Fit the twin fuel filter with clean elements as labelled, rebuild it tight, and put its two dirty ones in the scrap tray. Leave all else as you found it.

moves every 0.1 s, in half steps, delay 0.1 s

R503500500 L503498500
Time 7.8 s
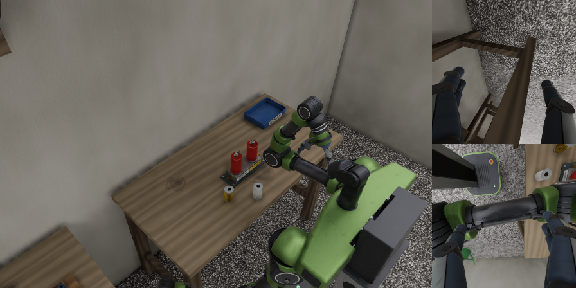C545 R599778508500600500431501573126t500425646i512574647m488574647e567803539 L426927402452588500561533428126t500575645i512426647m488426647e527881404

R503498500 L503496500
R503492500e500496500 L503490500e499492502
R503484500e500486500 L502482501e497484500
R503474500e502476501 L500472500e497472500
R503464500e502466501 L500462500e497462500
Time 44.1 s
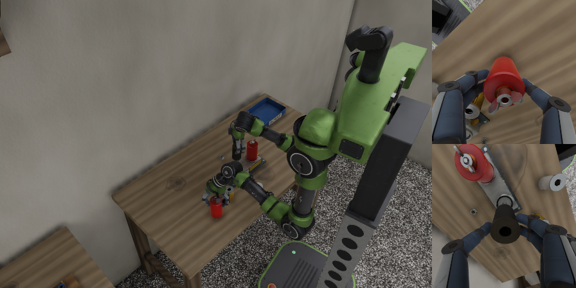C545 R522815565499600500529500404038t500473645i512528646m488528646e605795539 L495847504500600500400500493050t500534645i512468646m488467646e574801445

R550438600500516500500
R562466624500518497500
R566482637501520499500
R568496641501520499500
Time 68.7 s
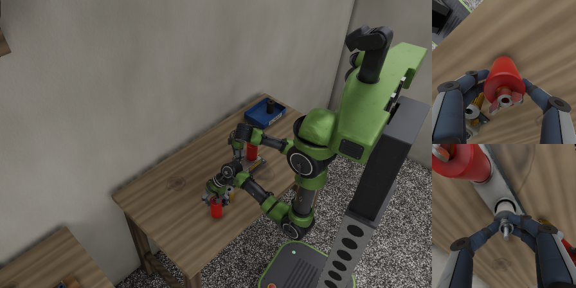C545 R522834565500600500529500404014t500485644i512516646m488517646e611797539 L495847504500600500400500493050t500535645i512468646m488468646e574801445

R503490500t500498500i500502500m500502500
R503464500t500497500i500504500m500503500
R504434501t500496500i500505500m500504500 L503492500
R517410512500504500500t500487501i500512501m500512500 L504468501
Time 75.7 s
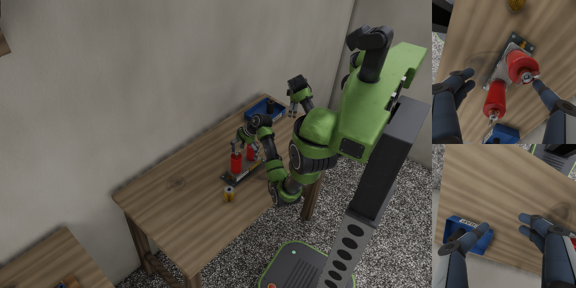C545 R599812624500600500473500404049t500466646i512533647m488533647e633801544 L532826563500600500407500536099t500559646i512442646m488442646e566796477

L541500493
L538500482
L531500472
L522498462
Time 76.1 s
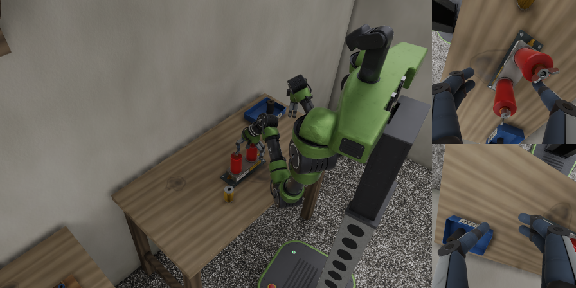C545 R598812624500600500473500404049t500466646i512533647m488533647e632801544 L538826563500600500407500536100t500559646i512442647m488442646e568796475

L508498456
L488500450
L468500450
L449500468
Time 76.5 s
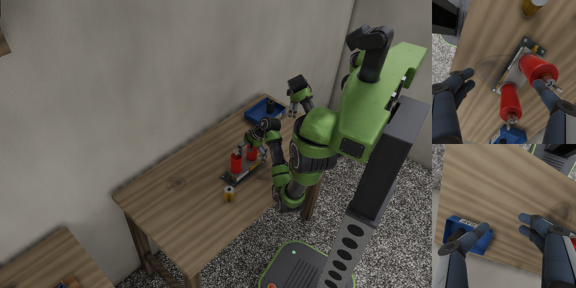C545 R599812624500600500473500404049t500466646i512533647m488533647e633801544 L539826557500600500407500537100t500559646i512442647m488442646e569798470

L439500492
L445500523
L463500548500498500500t500504499
L494498559
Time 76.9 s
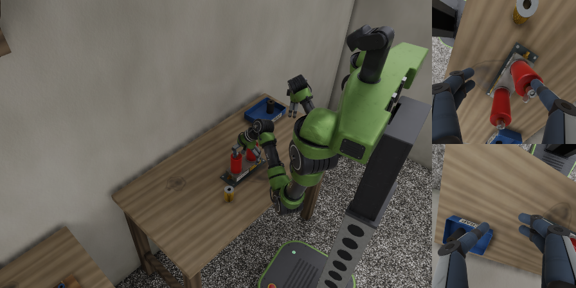C545 R598811624500600500473500404049t500466646i512533647m488533647e632800544 L531826556500600500407500536097t500556646i512442647m488442646e567798469

L523498555t500504499
L550498535t500503499
L564498505t500502500
L557498472
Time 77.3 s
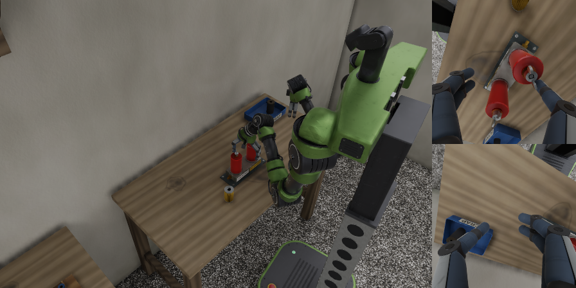C545 R598812624500600500473500404049t500466646i512533647m488533647e632801544 L534826564500600500406500535103t500562645i512442647m488442646e567796477

L542498448t500498501
L511500436t500496501
L481500438t500495501
L451502453t500495501
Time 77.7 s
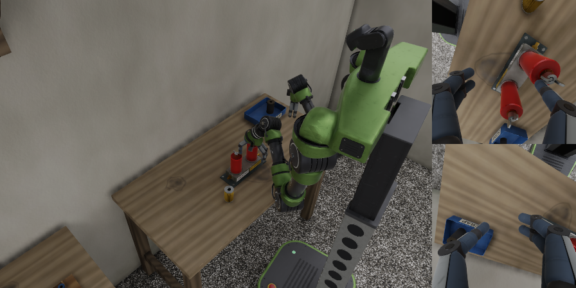C545 R599812624500600500473500404049t500466646i512533647m488533647e633801544 L540826558500600501407500537102t500561645i512442647m488442646e569798471

L437502478
L439500515
L454500542
L485500559t500504499
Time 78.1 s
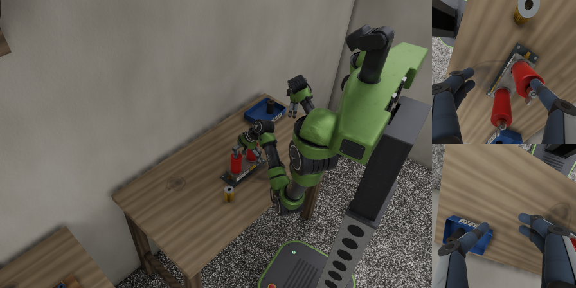C545 R598811624500600500473500404049t500466646i512533647m488533647e632801544 L531826555500600500407500536096t500555646i512442647m488442646e568798469

L516498560
L545498540t500504499
L562498515t500503499
L561498482t500501500
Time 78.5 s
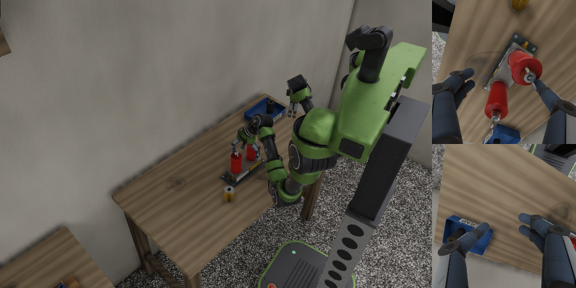C545 R598812624500600500473500404049t500466646i512533647m488533647e632801544 L533826564500600500406500535101t500560645i512442647m488442646e566796476

L547498457
L519500439t500498501
L491500436t500496501
L460502447t500496501
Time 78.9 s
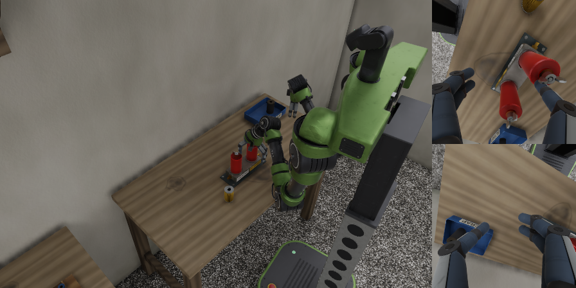C545 R599812624500600500473500404049t500466646i512533647m488533647e633801544 L540826559500600500407500536102t500561645i512442647m488442646e569798472

L441500471
L442500504
L453500529
L471500534t500503499
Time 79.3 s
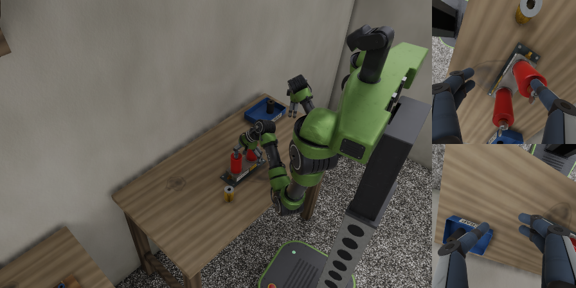C545 R599811624500600500473500404049t500466646i512533647m488533647e632801544 L533826555500600500407500536096t500555646i512442647m488442646e568798468

Lt500505499
hold
R503498497 Lt500504499
hold
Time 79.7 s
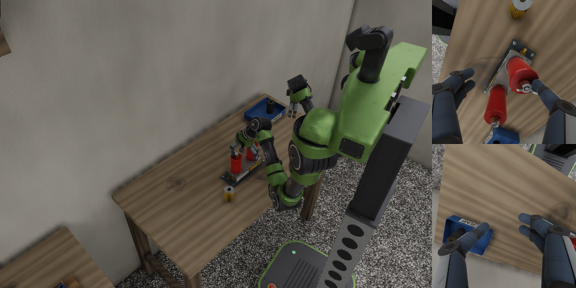C545 R598812624500600500473500404049t500466646i512533647m488533647e632801544 L530827558500600500406500535099t500558646i512442647m488442646e566797472

hold
L507498518t500502500
L516498537
L535498539t500501500
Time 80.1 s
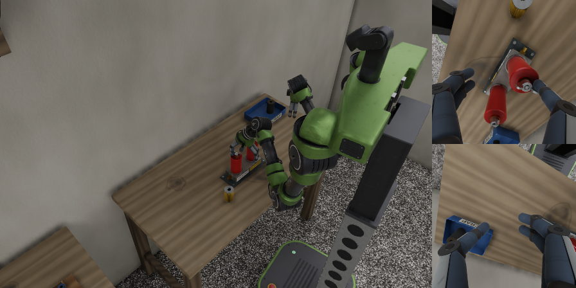C545 R599812624500600500473500404049t500466646i512533647m488533647e632801544 L530826560500600500406500535101t500561645i512442647m488442646e566797473

L553500523
L560500492t500499500
L554500464t500497500
L528500442t500496501
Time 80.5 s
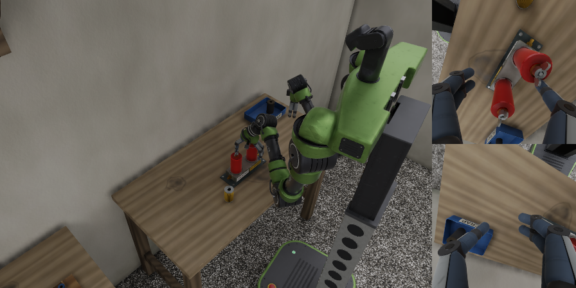C545 R598812624500600500473500404049t500466646i512533647m488533647e632801544 L537827563500600500406500535104t500563645i512442647m488442646e568796476

L501500435t500495501
L468500444t500495501
L447500463
L436500495
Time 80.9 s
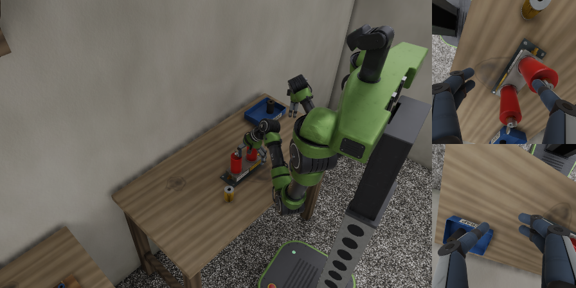C545 R599812624500600500473500404049t500466646i512533647m488533647e633801544 L538827555500600500407500536098t500557646i512442647m488442646e569798468

L443500525
L467500549t500503500
L495498561t500504499
L526498553t500505499
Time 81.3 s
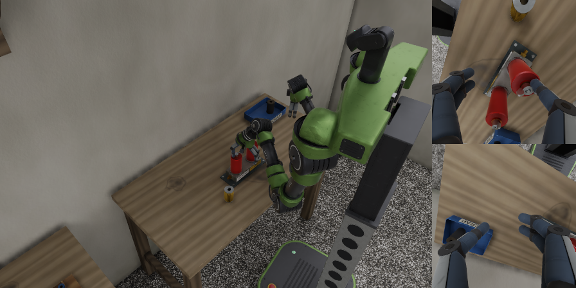C545 R598812624500600500473500404049t500466646i512533647m488533647e632801544 L530827558500600500406500535097t500556646i512442647m488442646e567798471

L552498536
L562498504t500502500
L560498475
L539498457
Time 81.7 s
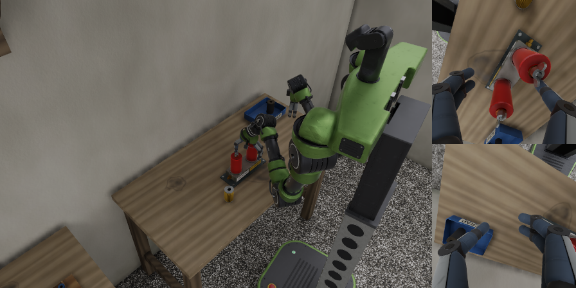C545 R598812624500600500473500404049t500466646i512533647m488533647e632801544 L537827563500600500406500535103t500562645i512442647m488442646e567796476

L516498454t500497501
L495500455t500495501
L484500457t500493501
L481502466t500496500
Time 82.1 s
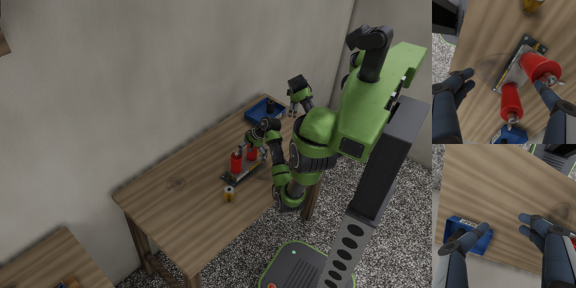C545 R599812624500600500473500404049t500466646i512533647m488533647e633801544 L540827558500600500407500537101t500560645i512442647m488442646e569798471

L486500477
hold
hold
hold
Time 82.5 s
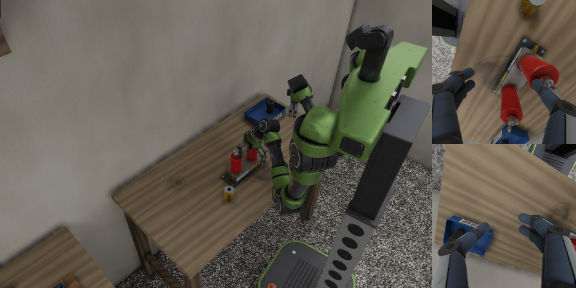C545 R599812624500600500473500404049t500466646i512533647m488533647e633801544 L539827557500600501408500539099t500558645i512442647m488442646e569799468

hold
hold
Lt500501500
L493502484t500501501
L501500499
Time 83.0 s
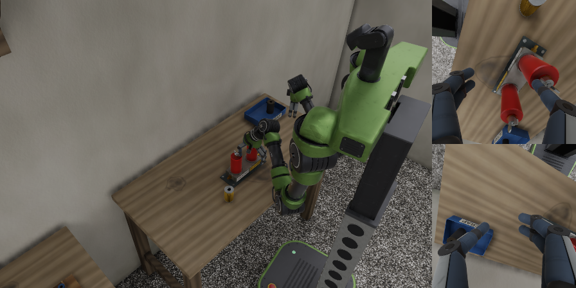C545 R599812624500600500473500404049t500466646i512533647m488533647e633801544 L539827557501600501408500540098t500558645i512442647m488442646e569799468

L510496513
L510472516t500501500
L510448519
L512434536500502500500
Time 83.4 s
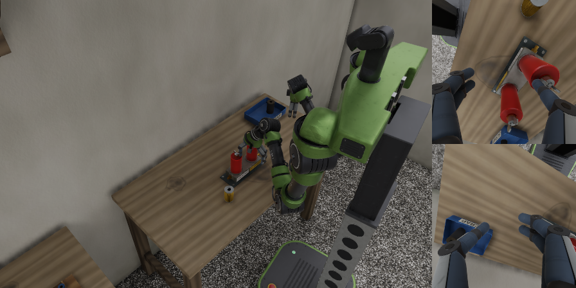C545 R598811623500600500473500404049t500466646i512533647m488533647e632801544 L540826557500600500407500537099t500559646i512442647m488442646e569798470

L520438558500512500500
L530456585500520500500t500500499
L537476604500526500500
L535492602500526500500
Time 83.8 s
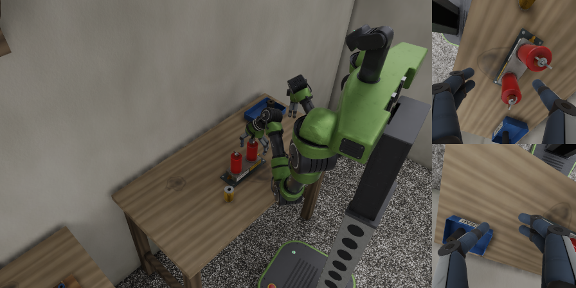C545 R599812624500600500473500404049t500466646i512533647m488533647e632801544 L542817565500600500409500541100t500559646i512442647m488442646e569795480

L531502587500524500500
L522504557
hold
hold
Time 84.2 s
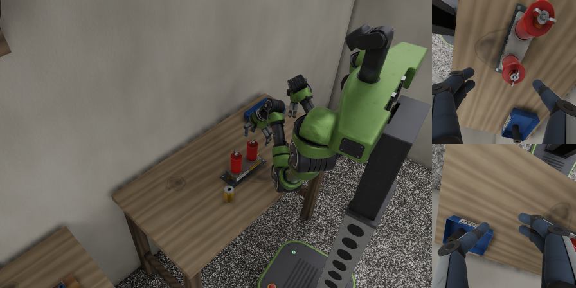C545 R599812624500600500473500404049t500466646i512533647m488533647e633801544 L547816579500600499414500551100t500559645i512442647m488442646e569790491

L501498501
hold
hold
hold
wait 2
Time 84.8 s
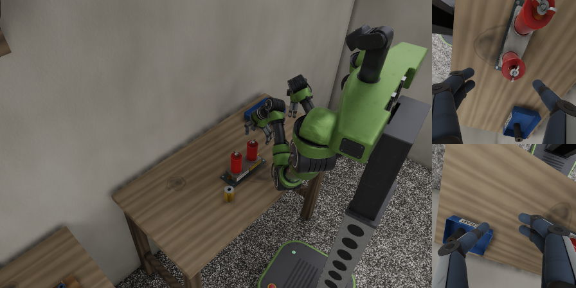C545 R599812624500600500473500404049t500466646i512533647m488533647e633801544 L548816582500600500415500553100t500559645i512442647m488442646e569790492

L521504485
L544512471
L566524458
L573534454
L557546464
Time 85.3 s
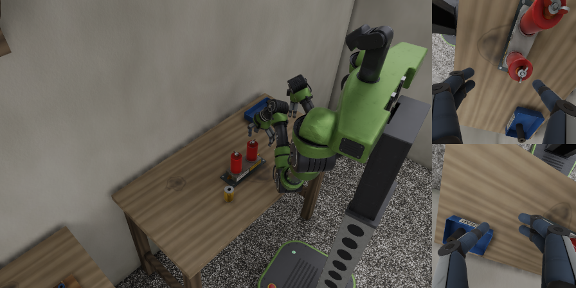C545 R599812624500600500473500404049t500466646i512533647m488533647e633801544 L553818579500600500415500553100t500559645i512442647m488442646e571791488

L533552479
L514540503
L504524521
L497508531
